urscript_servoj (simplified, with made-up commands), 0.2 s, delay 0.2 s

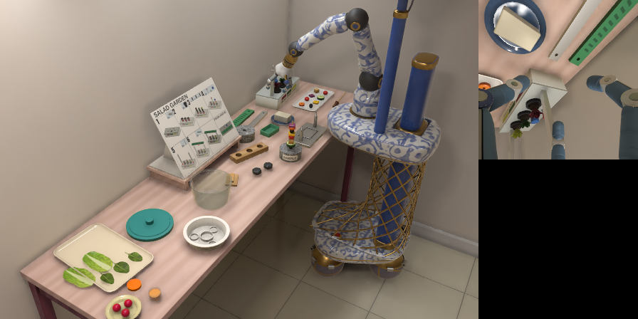R joints -78 22 -65 122 13 24 0, 506 111 1055, 45 -11 -89, 89 18 43, 82, tips 0 -49 146, 42 25 146, -43 25 146. Torso joints 591. Base. Camera -566 2096 2074, 46 -70 -55, -84 -55 0
servoj([-1.3635, 0.3884, -1.1276, 2.1375, 0.2237, 0.4196, 0.0051])
rq_move(107)
set_thumb([0.000, -0.049, 0.146])
set_index([0.042, 0.025, 0.146])
set_middle([-0.043, 0.025, 0.146])
set_torso([0.591])
set_base([0.000, 0.000, 0.0000])

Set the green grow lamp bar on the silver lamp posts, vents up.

servoj([-0.9199, 0.5996, -0.6301, 1.8827, 0.5080, 0.3286, -0.1069])
set_index([0.043, 0.025, 0.146])
